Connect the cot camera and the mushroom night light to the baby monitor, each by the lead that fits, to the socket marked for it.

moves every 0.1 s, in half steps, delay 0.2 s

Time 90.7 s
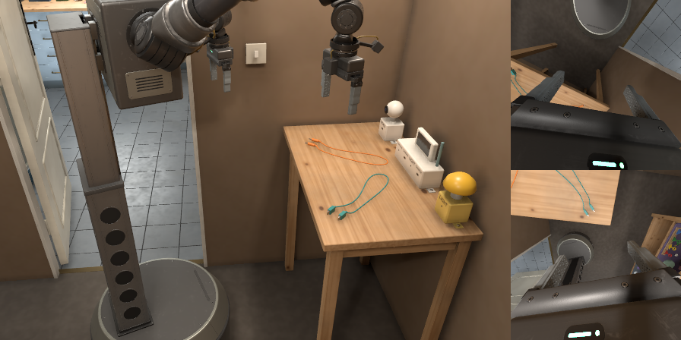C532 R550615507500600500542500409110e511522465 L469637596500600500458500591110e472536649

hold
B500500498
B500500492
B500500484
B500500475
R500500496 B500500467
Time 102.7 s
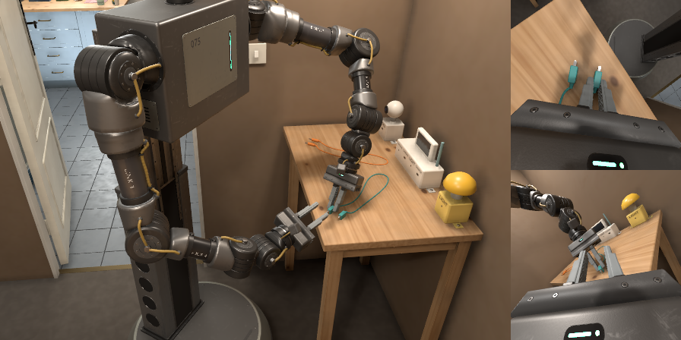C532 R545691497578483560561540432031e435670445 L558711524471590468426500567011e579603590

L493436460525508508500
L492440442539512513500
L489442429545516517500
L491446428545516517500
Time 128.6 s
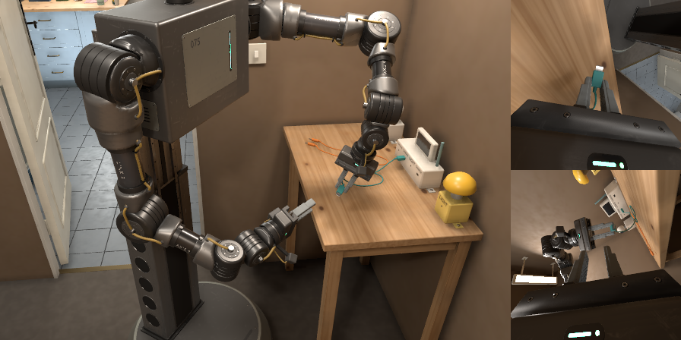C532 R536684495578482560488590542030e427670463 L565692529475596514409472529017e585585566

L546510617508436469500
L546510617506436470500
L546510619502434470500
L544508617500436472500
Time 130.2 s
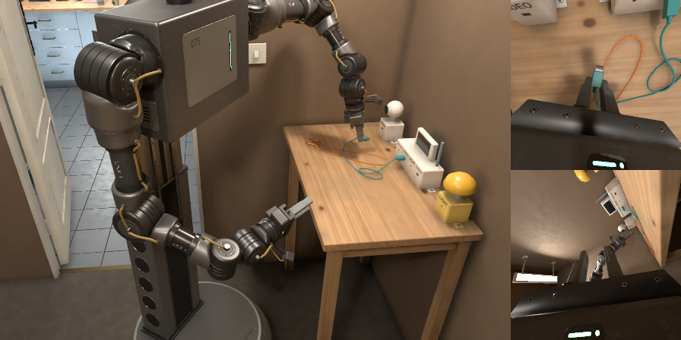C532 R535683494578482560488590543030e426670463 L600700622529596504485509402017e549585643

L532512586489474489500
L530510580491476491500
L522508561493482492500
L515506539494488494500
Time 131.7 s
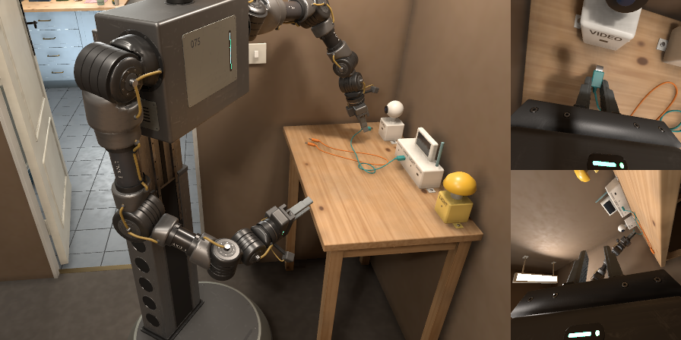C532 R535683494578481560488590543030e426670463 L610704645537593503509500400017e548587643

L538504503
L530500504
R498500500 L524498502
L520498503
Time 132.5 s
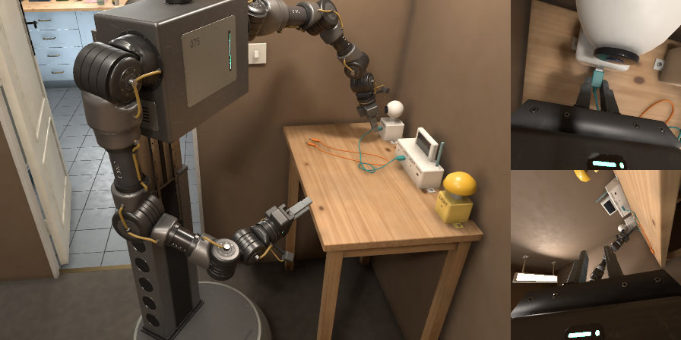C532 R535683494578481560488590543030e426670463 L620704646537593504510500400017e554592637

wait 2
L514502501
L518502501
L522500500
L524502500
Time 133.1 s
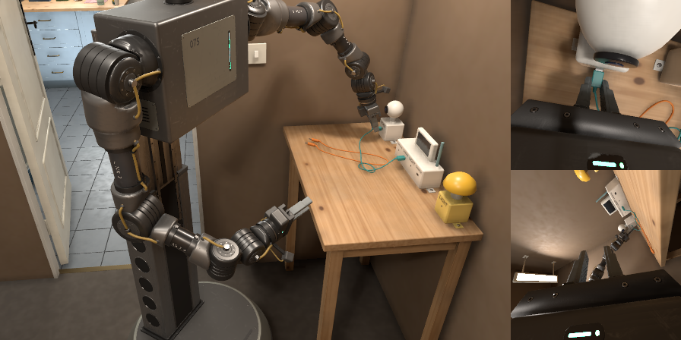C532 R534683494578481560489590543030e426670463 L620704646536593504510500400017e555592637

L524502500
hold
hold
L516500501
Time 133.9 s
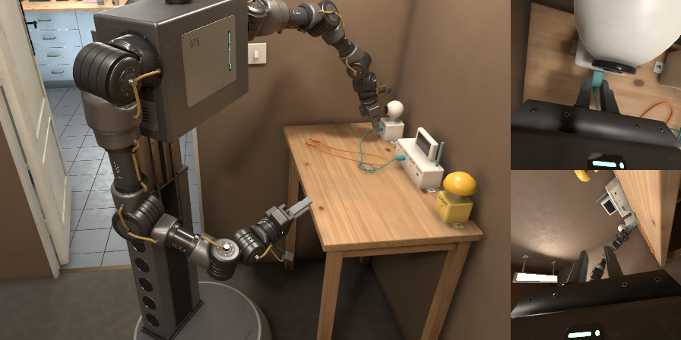C532 R535683494578481560488590543030e426670463 L621704647536593504510500400017e555592636

L498500498
hold
hold
R500500500 L498500498500500500513
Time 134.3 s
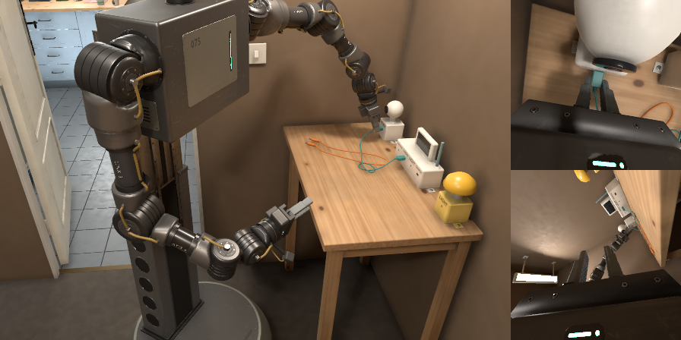C532 R535683494578481560488590543030e426670463 L621704647537593504510500401017e554592637

hold
hold
hold
L498498500
L492488499
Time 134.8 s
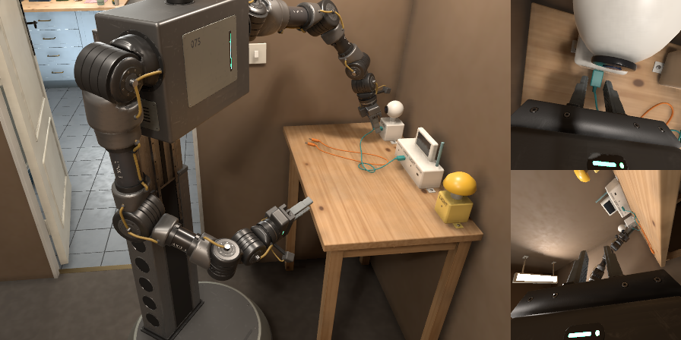C532 R535683494578481560488590543030e426670463 L621705646537593504510500401030e554592637

L484474497
L468454496498496500500
L453444493496488502500
L443452490491468509500
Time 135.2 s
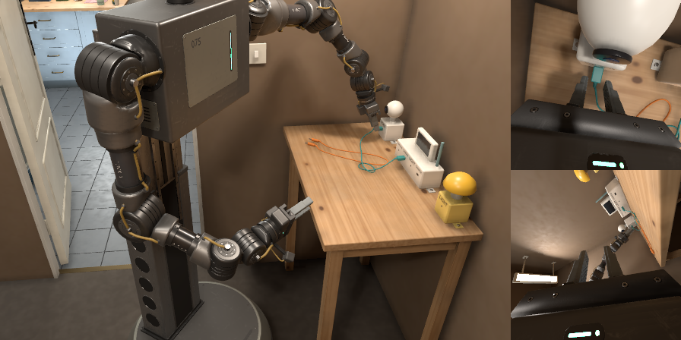C532 R535684494578482560488590543030e426670463 L618700646537593504511500401030e550588641

L439470486485446515500
R500500498 L437488482483428519500
L437500482483418519500
L437504482487414519500
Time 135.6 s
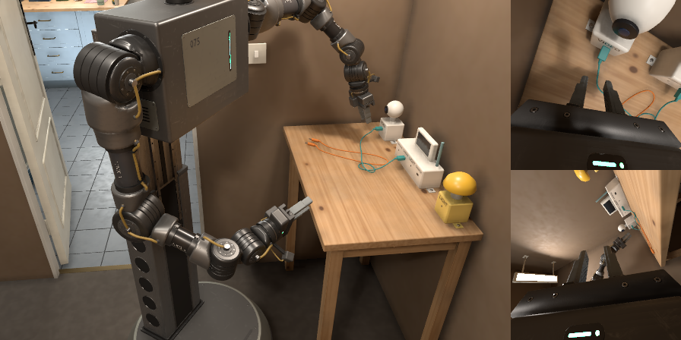C532 R535683494578481560488590543030e426670463 L606693643528596507543494410030e543582647

L435504482491412519500
L435502480495410518500
L435502480497410518500
L437502480501410518500
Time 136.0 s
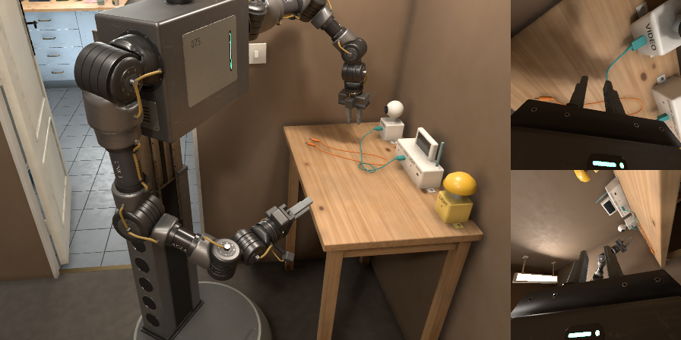C532 R535683494578481560488590543030e426670463 L593693640510599511587497452030e544582647

L435502480507410516500
L435502482511412513500
L435500482515412513500
L435502480519412513500e525508482
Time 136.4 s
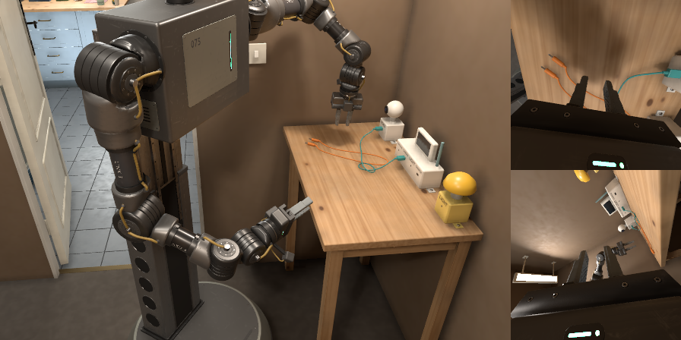C532 R535683494578482560488590543030e426670463 L579694636491598515599507513030e546583645

L430508479523412512500e527510478
L426518477527416510500
L422528477529422508500
R500500500 L437526480522440506500
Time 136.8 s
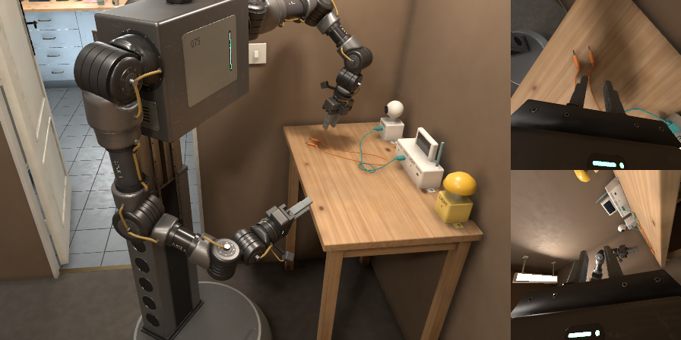C532 R535683494578481560488590543030e426670463 L566695632473594519573507567030e551585641

L457518487516462505500
L479510493508480501500
hold
hold
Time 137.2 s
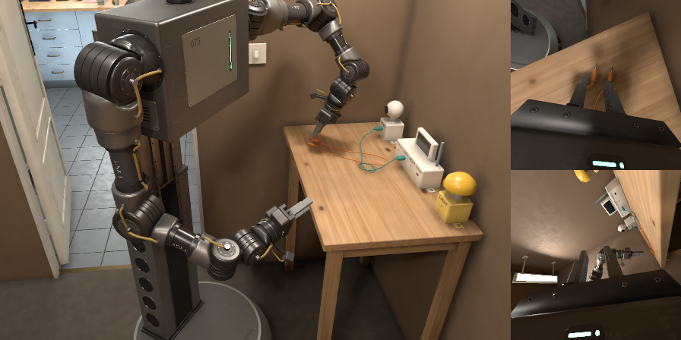C532 R535683494578482560488590543030e426670463 L556699629464591521549499587030e554588638

hold
hold
L498508500
L496520502
L492540507500502502500
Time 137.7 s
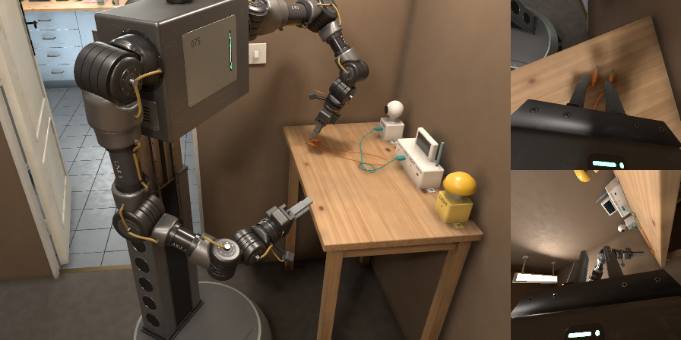C532 R535683494578481560488590543030e426670463 L556700629464591521548499587030e553589639

L489552509
L488550507
L492540505
L496526502
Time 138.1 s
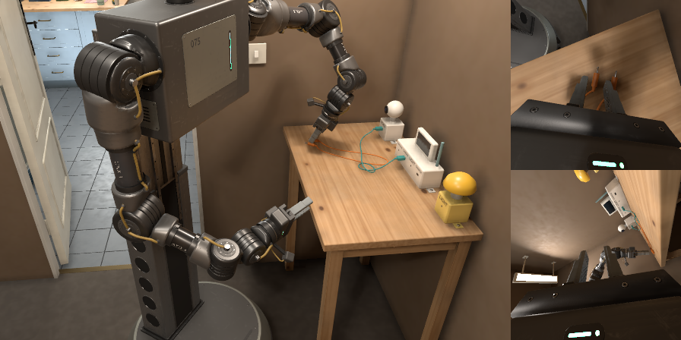C532 R535683494578482560488590543030e426670463 L554709630463590521549500587030e556594635

L498514500
hold
hold
L500502500498500500471
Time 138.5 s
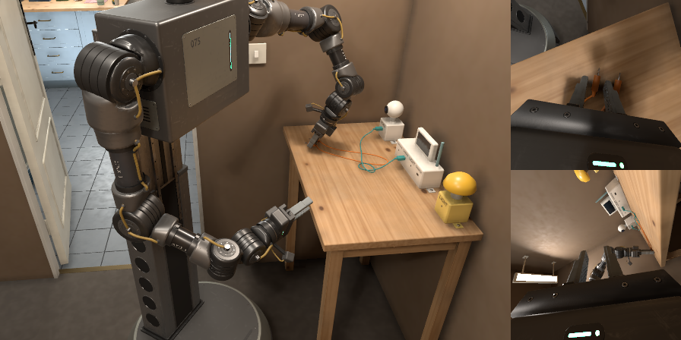C532 R535683494578481560488590543030e426670463 L553712630463590521549500587029e556596634

hold
hold
hold
hold
hold
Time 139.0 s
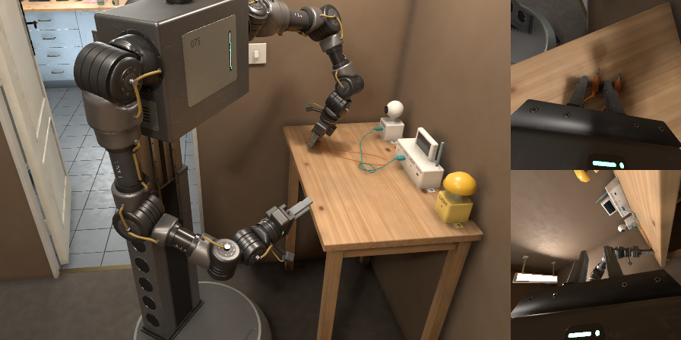C532 R535683494578481560488590543030e426670463 L553712630463591521549500587030e556596634

hold
hold
hold
hold
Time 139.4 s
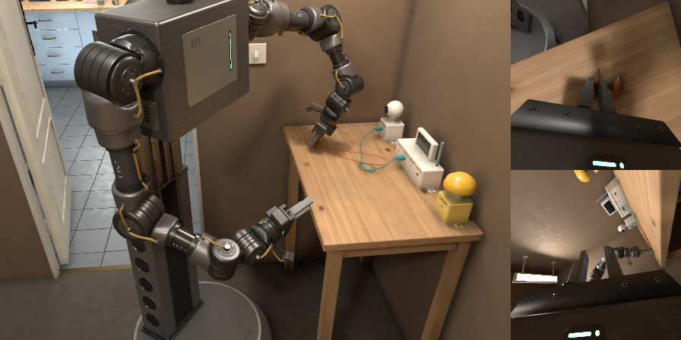C532 R535683494578481560488590543030e426670463 L554712630463591521549500587010e556596634

L500490500
L500476498
L508460493496510498500
L517450483490522497500
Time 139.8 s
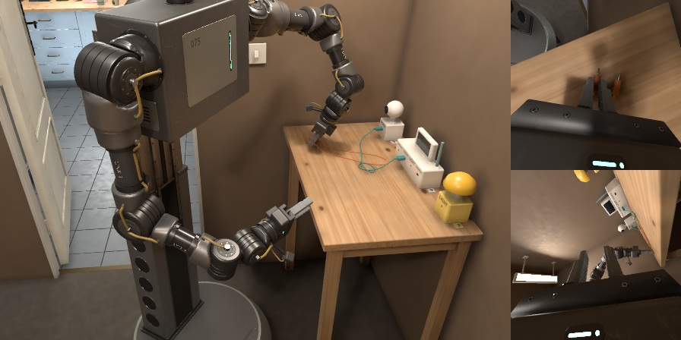C532 R535683494578482560488590543030e426670463 L554711630463591520549501587010e556594635

L532458468482544495500
L547474453478562494500
L558486442475576492500e511490491
L562490440475580490500e511490491
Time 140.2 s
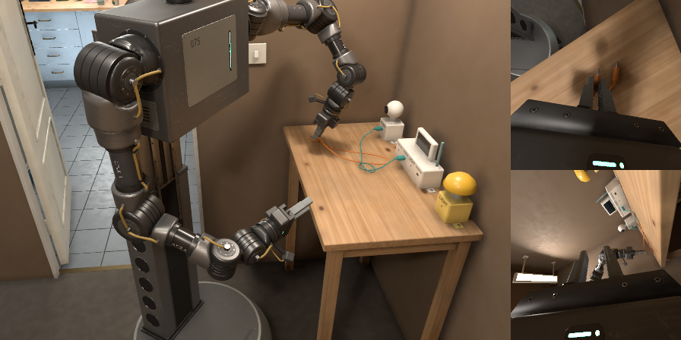C532 R535683494578481560488590543030e426670463 L560703625472594519572507569010e554589638

L562492440479582487500e511492491
L560492440483584485500e511498489
L562490440487584485500e513498487
L562490440489584485500e513496487
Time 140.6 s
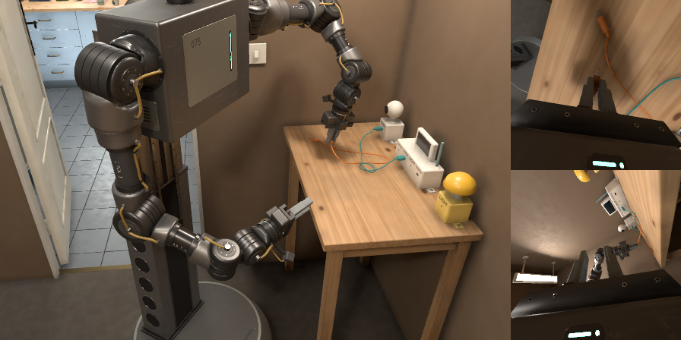C532 R535683494578482560488590543030e426670463 L572701612490598516598507518010e556588636

L564490437495586484500
L562490438499586484500
L562488440503586482500
L560488442507584481500
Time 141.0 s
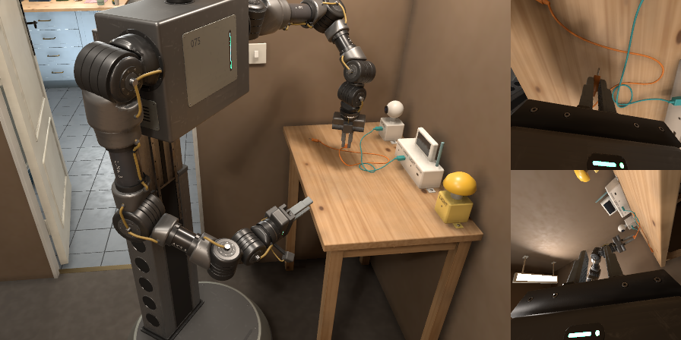C532 R535683494578481560488590543030e426670463 L585699600509599512591497459010e560588633

L562490440511580481500
L564496437513576481500
L566504439513568483500
L566512439513558485500e533512452
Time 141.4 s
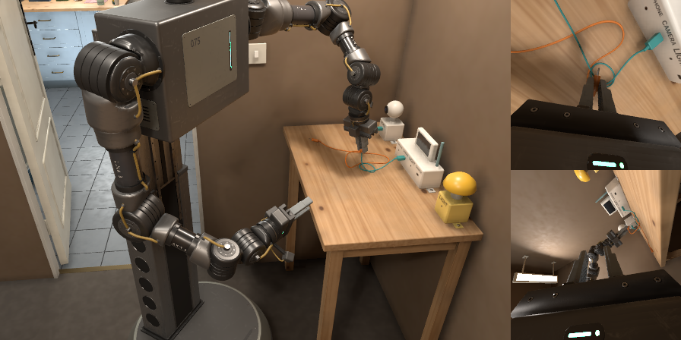C532 R535683494578481560488590543030e426670463 L598697588527596508554492416010e564589627

L566516441515550487500e536514443
L562516446513544487500e532512446
L547514459511532489500e521514460
L530510472507522491500e514508473
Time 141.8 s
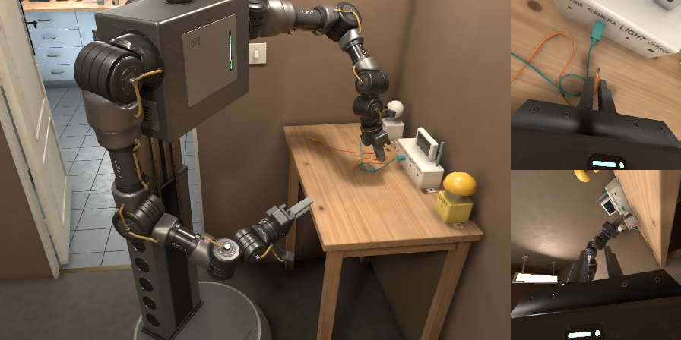C532 R535683494578482560488590543030e426670463 L611700576538592505519497402010e571592617

L513504487e505506488
hold
hold
hold
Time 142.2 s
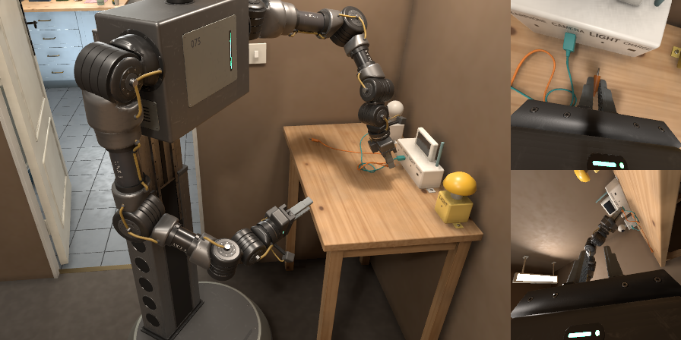C532 R535683494578481560488590543030e426670463 L616701573542591504510500400010e573594613

L500500500
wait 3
L510502501500502500500
L520504503
L534508504
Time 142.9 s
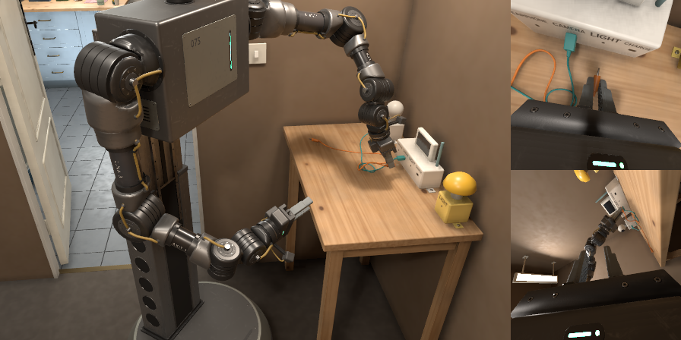C532 R535683494578481560488590543030e426670463 L616702573542591504509500400010e573594613

L544510505
L542508505
L534504504
L524500502
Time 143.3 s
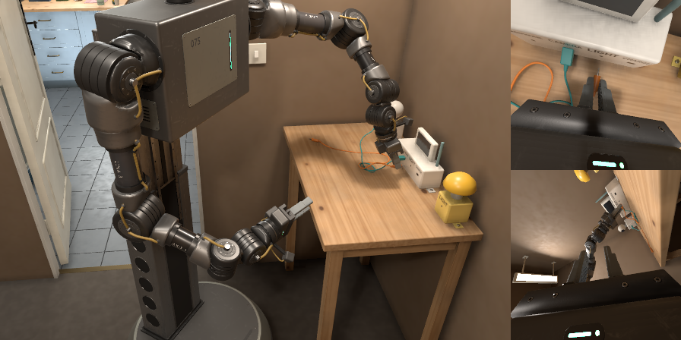C532 R535683494578482560488590543030e426670463 L624704574542591504509500400010e574595610

L520498503
L516498501
L512500501
hold
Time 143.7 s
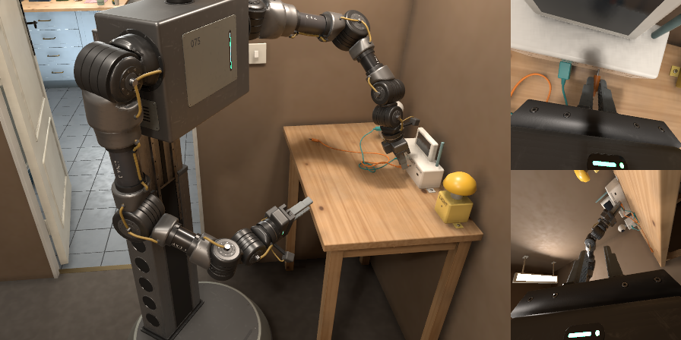C532 R535683494578481560488590543030e426670463 L628704574541591504509500400010e575595608

hold
L504500500500500500500
hold
hold
L506500500
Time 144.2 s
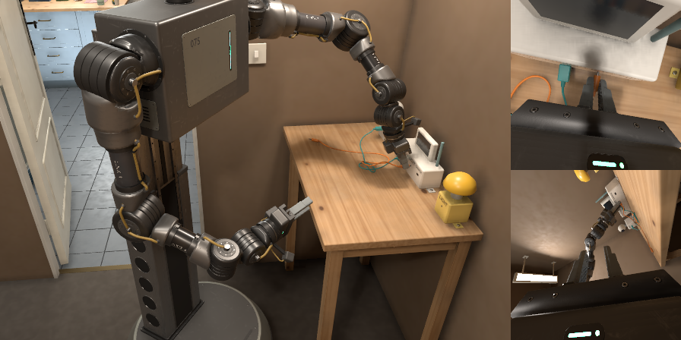C532 R535683494578481560488590543030e426670463 L629704574541591504509500400010e575595608

L510500501
L516500501
L522500502
L524500502
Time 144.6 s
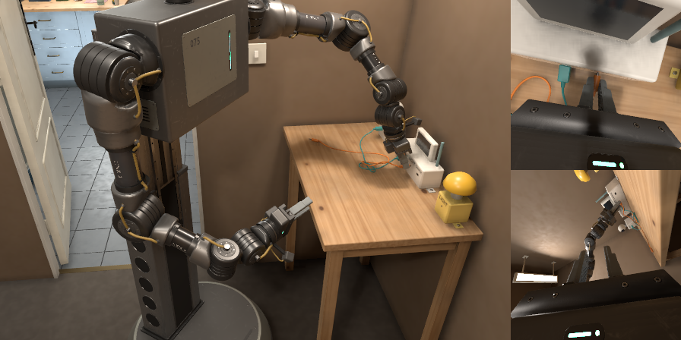C532 R535683494578481560489590543030e426670463 L629704574541591504509500400010e575596608

L524500502
hold
hold
hold
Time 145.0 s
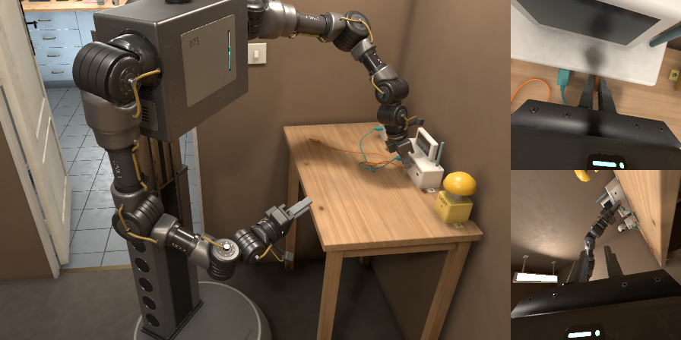C532 R534683494578481560489590543030e426670463 L631703575540592504508500400010e575596607

L514500501
L508500501
L504500500
L500500500
L498500500
hold
